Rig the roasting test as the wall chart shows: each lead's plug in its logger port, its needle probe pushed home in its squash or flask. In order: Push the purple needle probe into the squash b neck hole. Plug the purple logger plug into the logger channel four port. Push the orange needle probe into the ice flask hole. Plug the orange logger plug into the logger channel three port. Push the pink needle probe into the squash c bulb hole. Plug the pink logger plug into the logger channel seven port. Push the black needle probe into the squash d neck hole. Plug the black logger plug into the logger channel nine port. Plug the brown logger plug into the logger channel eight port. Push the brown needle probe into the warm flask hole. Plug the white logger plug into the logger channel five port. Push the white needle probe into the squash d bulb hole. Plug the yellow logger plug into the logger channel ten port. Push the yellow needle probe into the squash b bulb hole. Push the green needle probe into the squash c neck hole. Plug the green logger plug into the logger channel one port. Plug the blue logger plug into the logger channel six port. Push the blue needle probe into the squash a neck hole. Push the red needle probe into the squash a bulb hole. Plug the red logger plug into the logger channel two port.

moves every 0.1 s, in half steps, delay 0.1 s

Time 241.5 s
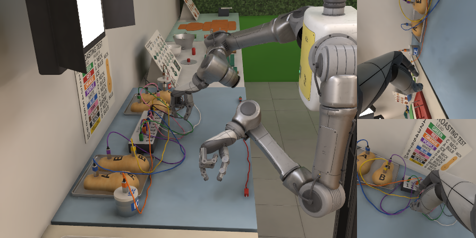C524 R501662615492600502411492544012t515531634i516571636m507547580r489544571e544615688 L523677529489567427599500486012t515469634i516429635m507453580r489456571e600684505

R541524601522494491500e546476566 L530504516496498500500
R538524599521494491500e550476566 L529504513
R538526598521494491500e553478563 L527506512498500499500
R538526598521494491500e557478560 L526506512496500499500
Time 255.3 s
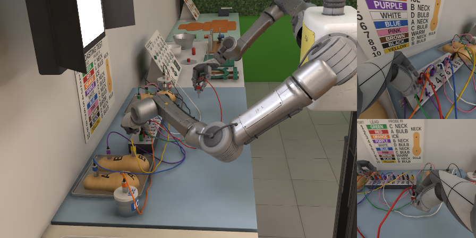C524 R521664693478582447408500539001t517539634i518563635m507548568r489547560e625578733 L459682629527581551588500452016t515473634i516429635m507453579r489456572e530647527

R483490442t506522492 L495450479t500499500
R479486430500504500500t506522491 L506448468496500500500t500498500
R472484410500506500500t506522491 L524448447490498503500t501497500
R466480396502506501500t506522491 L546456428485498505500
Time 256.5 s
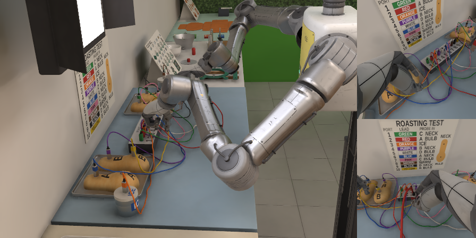C524 R498653633472582450413500549001t517539634i518563635m507548568r489547560e572593720 L485661585514596526592497460012t515470634i516429635m507453580r489456572e538647485

R462478390502506501500t506521492e389516420 L547488396478498502500
R463478392502506501500t506521492e398520413 L534490391480498503500
R461478392500506500500t506521492e405512407 L522490389480496503500
R459480393500506500500t506521492e412506403 L515494386480496503500
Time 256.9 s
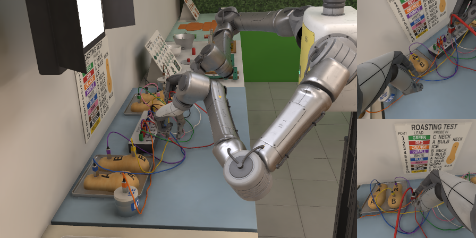C524 R490649614470582451414500552001t517539634i518563635m507548568r489547560e555596708 L493659566510599514593496463012t515470634i516429635m507453580r489456572e543643473

R453482397499506502500t506521492e422504400 L510494386480496503500
R446486403499506502500t506521492e433504400 L508494386482496504500
R438490409500506500500t507521492e442504399 L510494388482496504500
R430494412500506500500t507521492e450504400 L510494388481496506500
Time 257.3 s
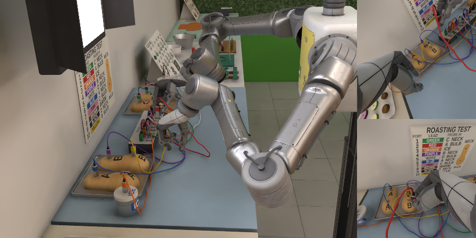C524 R477646589468582452417500556001t517539634i518563635m507548568r489547560e535597682 L495658538506600499594494467012t515470634i516429635m507453580r489456572e555633452

R424498418499506502500t507521492e458506401 L508494388481496506500
R420498423499506502500t507521492e465508399 L508494388481496506500
R419498425499506502500t507521492e471506400 L508494392481496506500
R427512432499504502500t507521492e478510404 L508494392481496506500
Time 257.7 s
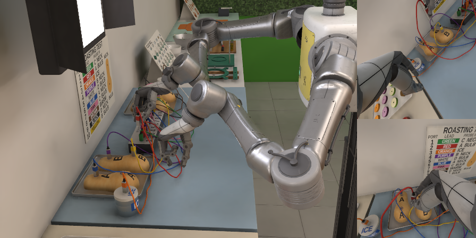C524 R463646573467582454419501559001t517539634i518563635m507548568r489547560e528597666 L495657516502599488595494470012t515470634i516429635m507453580r489456572e565625441

R439534445499504502500t507521492e487524414 L509494390482496504500
R458556465t507521492e497540435 L511492391482496504500
R480574484499502504500t507521492e505552459 L513492392481496506500
R494576500t507521492e508552478 L517494391480494508500
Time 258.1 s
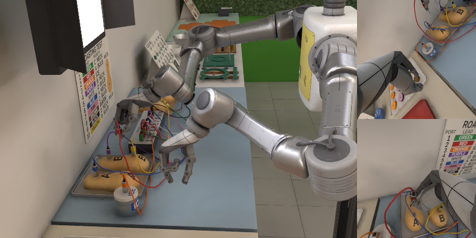C524 R449653561467583455420501561001t517539634i518563635m507548568r489547560e525601648 L496656492499597475596494474012t515470634i516429635m507453580r489456572e579611430

R500560504t507521492 L523494393480494508500
R502536505t507521492 L532494392481494506500
R503518503t507521492 L537494394479496505500
Rt507521492 L545494397478496507500
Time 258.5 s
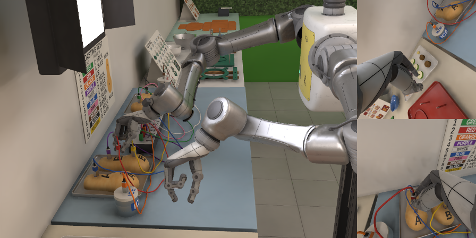C524 R448666560465582455421500561001t517539634i518563635m507548568r489547560e527609645 L500655469496593463597496478012t515470634i516429635m507453580r489456572e594595424

Rt507521492 L550496401478494507500
Rt507521492 L552496400478494507500
Rt507521492 L553496398476494506500
Rt507521492 L553496398476494506500
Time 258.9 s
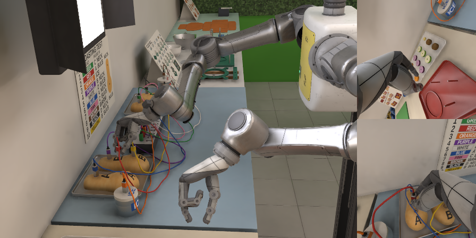C524 R448666560465582455421500561001t517539634i518563635m507548568r489547560e527610645 L509654446492586449598498481012t515470634i516429635m507453580r489456572e612591423

Rt507521492 L552496402476492506500
Rt507521492 L544496416481494506500
Rt507521492 L532498442486496503500
Rt508521492 L521500467491496501500
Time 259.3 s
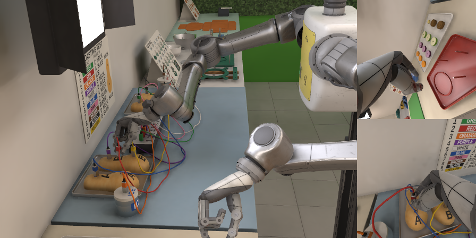C524 R448666560465582455421500561001t517539634i518563635m507548568r489547560e527610645 L518652425491577437599500485012t515470634i516429635m507453580r489456572e630596425

Rt508521492 L509498486
Rt508521492
Rt508521492
Rt508521492
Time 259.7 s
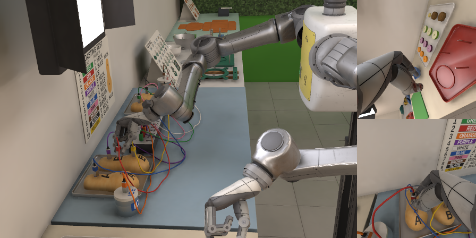C524 R448666560465582455421500561001t517539634i518563635m507548568r489547560e527610645 L521653421491575434599500487012t515470634i516429635m507453580r489456572e633598426

Rt508521492
R503496503t508521492 L503498503
R504496506t508521492 L502498505
Rt508521492 L504496508
Rt508521492
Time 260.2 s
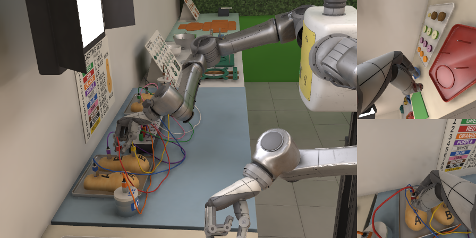C524 R448666560465582455421500561001t517539634i518563635m507548568r489547560e527610646 L521653421492575434599500487012t515470634i516429635m507453580r489456572e633598426

Rt508521492
Rt508521492
Rt508521492
R502506505t508521492
R503520510t508521492
R501534513t508521492
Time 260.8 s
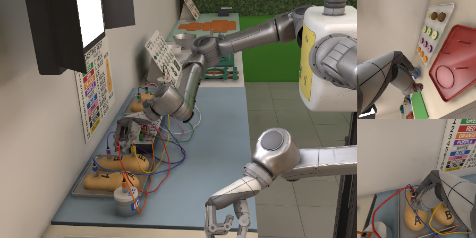C524 R448667561465582455421500561001t517539634i518563635m507548568r489547560e527610646 L521652421492575434599500487012t515470634i516429635m507453580r489456572e633598426

R502544511501500498500t508521492e507522494
R505538498t508521492e504516484
R510522480t508521492 L502498501e494494498
R513508464t508521492
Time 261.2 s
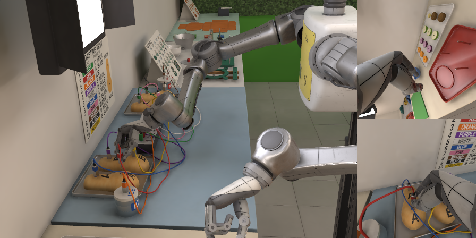C524 R449676561466583455421500561001t517539634i518563635m507548568r489547560e528615644 L521652421492575434599500487012t515470634i516429635m507453580r489456572e633597425

R515500459t508521492
R514498469t509521492 L504498501499500502500
R507492486t509521492
R502492505t509521492
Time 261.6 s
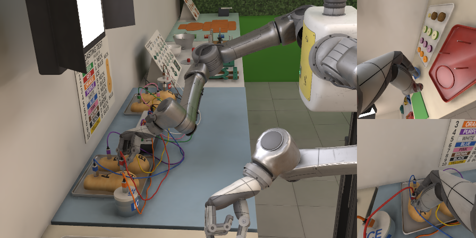C524 R451676554466583455421500561001t517539634i518563635m507548568r489547560e528616639 L521653421491575434599500487012t515470634i516429635m507453580r489456572e633597425

R495492526t509521492
R493496536t509521492
R493500536t509521492e500496523
R495500524t509521492e500496513
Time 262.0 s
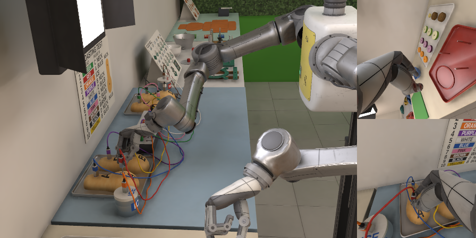C524 R450675558466583455421500561001t517539634i518563635m507548568r489547560e528616642 L521653421491574434599500487012t515470634i516429635m507453580r489456572e633598426

R498498512t509521492e499500502
Rt509521492e501502498
Rt509521492
Rt509521492
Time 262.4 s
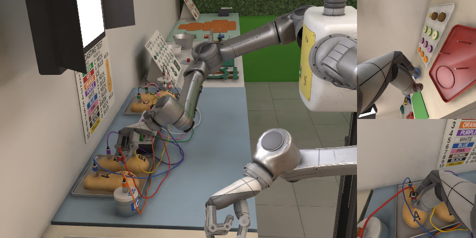C524 R449676561466583455421501561001t517539634i518563635m507548568r489547560e528615644 L521653421491574434599500487012t515470634i516429635m507453580r489456572e633598426

R504500501t509521492
R504502501497500501500t509521492
R504506501t509521492
R503510503t509521492
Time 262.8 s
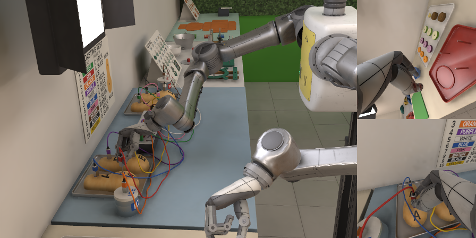C524 R449677561466582454421501561001t517539634i518563635m507548568r489547560e529616644 L521653421491574434599500487012t515470634i516429635m507453580r489456572e633598426

R502514501t509521492
R502516501t509521492
R504510501t509521492
R503506503t509521492
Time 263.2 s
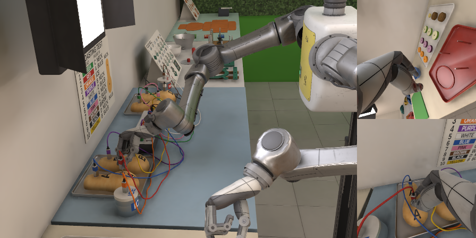C524 R449679561465582454421501561001t517539634i518563635m507548568r489547560e529618644 L521652421491574434599500487012t515470634i516429635m507453580r489456572e633598426

Rt509521492
Rt509521492
Rt509521492
Rt510533484i505468483
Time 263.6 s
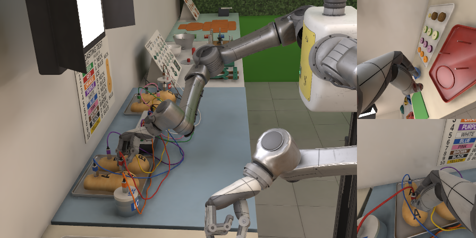C524 R449680561466582454421501561001t517539634i518563635m507548568r489547560e529619644 L521653421491574434599500487012t515470634i516429635m507453580r489456572e633598425

Rt511540478i507461477
R504500501t511541478i508461477
R504504501t511540478e498498493
R504510501t511540478
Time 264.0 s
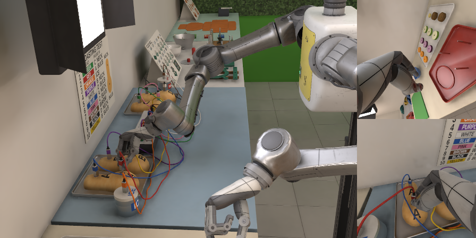C524 R449681561465582454421501561000t517540634i517563635m507548568r489547560e529619644 L521652421491574434599500487012t515470634i516429635m507453580r489456572e633598426

R502512501t511540478
R504516501t511540478
R504518501t505540478i509459476
R502520501t505541478
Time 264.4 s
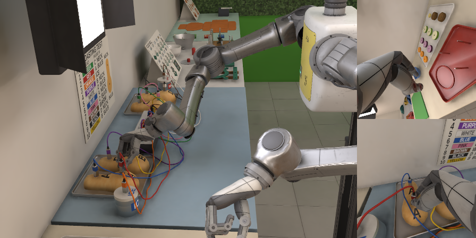C524 R449682561465582454421500561000t517540633i517563635m507548568r489547560e530620643 L521652421491574434599500487012t515470634i516429635m507453580r489456572e633598425

R502518501t505541478
R504512501t506541478
Rt506541478
R503510503t506540478i509458475
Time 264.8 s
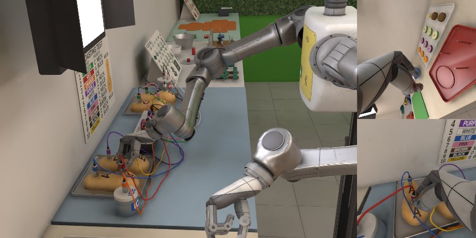C524 R449683561465582454421500561000t517540633i517563635m507548568r489547560e530621643 L521652421491574434599500487012t515470634i516429635m507453580r489456572e633598425

R503504503t506540478
R502502501t506540478
Rt506540478
Rt506540478
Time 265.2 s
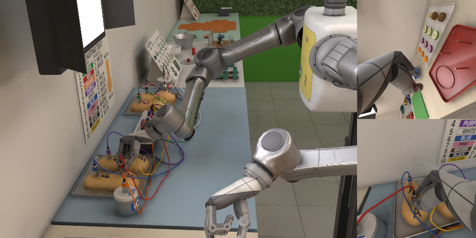C524 R449683561465582454421500561000t517540633i517563635m507548568r489547560e530620643 L521652421491574434599500487012t515470634i516429635m507453580r489456572e633598425

Rt506540478
Rt505540479
R503502503t504535483i507463480m500500501r500499501
Rt501517493i503481492m500500504r500498505
R504500501t499497500i500501499m499499509r500497508
R504498501t499491501i499508500m499499510r500500507
Rt498490501i499508501r500499506
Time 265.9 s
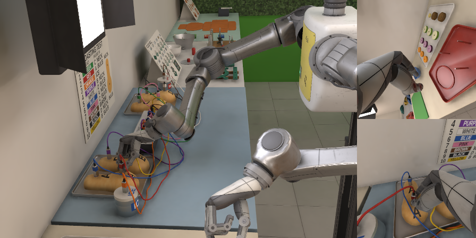C524 R449683561465582454421501561002t516538634i517565635m507547575r489544567e530620643 L521653421491574434599500487012t515470634i516429635m507453580r489456572e633598425

R501496503i499507501
R504486506t500498500i500502500m500500502
R507474509e494482511
R513454516t500501500i499499500e492470522
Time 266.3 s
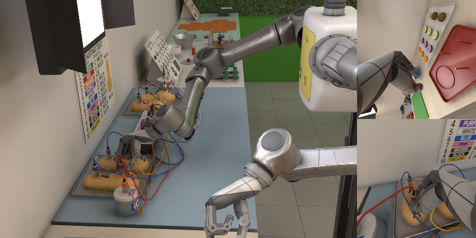C524 R449682561465582454421501561014t515530634i517571636m506547580r489543571e530619644 L521653421491574434599500487012t515470634i516429635m507453580r489456572e633598426

R517436523t500501500i499499500e491460535
R529432532e494460549
R542438543500496500500e498466561
R558454556500494500500e507474577
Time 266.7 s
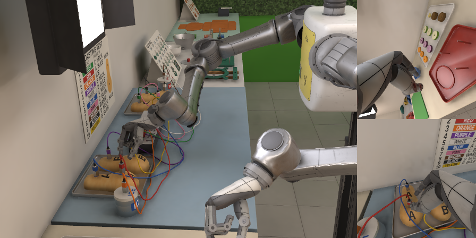C524 R454670566465582454421500561012t515531634i516571636m507547580r489543571e529611655 L521653421491574434599500487012t515470634i516429635m507453580r489456572e633598426

R572470565501490498500e518482590
R580484571501490498500e525486593
R582486573500490500500e532486593
R582486571500488500500
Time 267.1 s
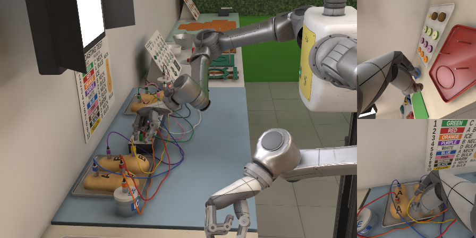C524 R467664578468582453417500557012t515531634i516571636m507547580r489543571e532608670 L521652421491574434599500487012t515470634i516429635m507453580r489456572e633598426

R582488571501488498500
R582488573501488498500e548486588
R578488576499488497500e554480589
R574490581499488497500e563476590
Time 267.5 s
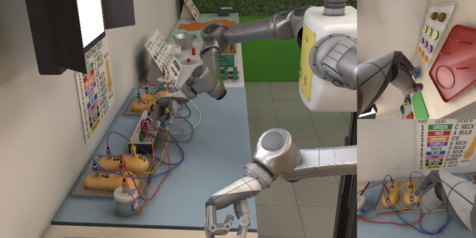C524 R486661594472582450413500549012t515531634i516571636m507547580r489543571e544605694 L521652421491574434599500487012t515470634i516429635m507453580r489456572e633598426

R568492587501490498500e571474590
R559494593500490500500e580472588
R552496596500490500500e589466587
R545498602500490500500
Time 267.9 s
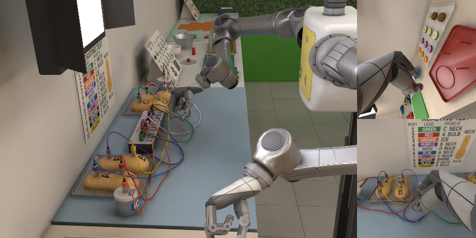C524 R498659610475582448410500544012t515531634i516571636m507547580r489543571e556601708 L521652421491574434599500487012t515470634i516429635m507453580r489456572e633598425

R538498604500490500500
R536498605500490500500
R534500604498490499500e606448554
R534500602498490499500
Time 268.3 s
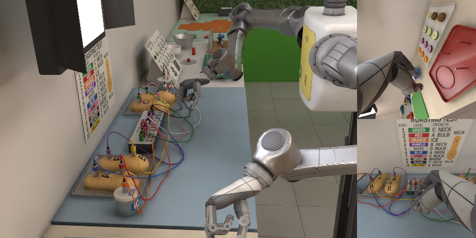C524 R507659633479582447407499536012t515531634i516571636m507547580r489543571e584590726 L521652421491574434599500487012t515470634i516429635m507453580r489456572e633598425

R533500600500492500500
R528500581500494500500
R520500556501496498500
R510498531
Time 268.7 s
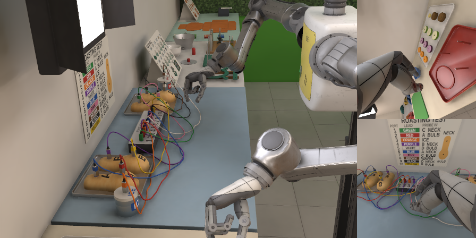C524 R513659652482582446405500531012t515531634i516571636m507547580r489543571e601583731 L521652421491574434599500487012t515470634i516429635m507453580r489456572e633598425

R504498512500498500500
hold
hold
hold
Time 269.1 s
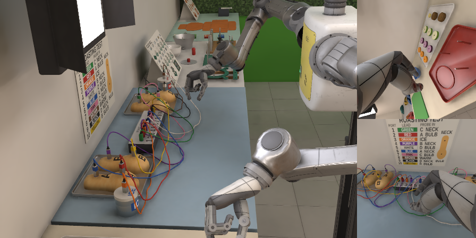C524 R514659654483582446405500530012t515531634i516571636m507547580r489543571e602582732 L521652421491574434599500487012t515470634i516429635m507453580r489456572e633598425

hold
hold
R500500500
hold
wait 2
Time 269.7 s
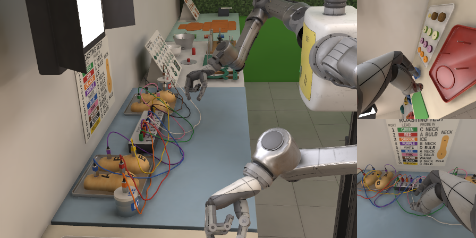C524 R514659654483582446405500530012t515531634i516571636m507547580r489543571e602582732 L521652421491574434599500487012t515470634i516429635m507453580r489456572e633598425

hold
hold
hold
hold
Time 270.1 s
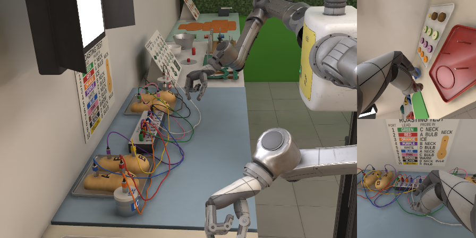C524 R514659654483582446405500530012t515531634i516571636m507547580r489543571e602582732 L521652421491574434599500487012t515470634i516429635m507453580r489456572e633598425

hold
hold
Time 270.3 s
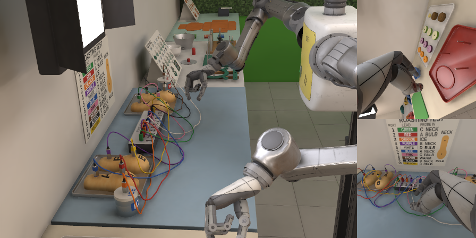C524 R514659654483582446405500530012t515531634i516571636m507547580r489543571e602582732 L521652421491574434599500487012t515470634i516429635m507453580r489456572e633598425

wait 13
Ri501500500
hold
Ri499500500
Ri499500500
done
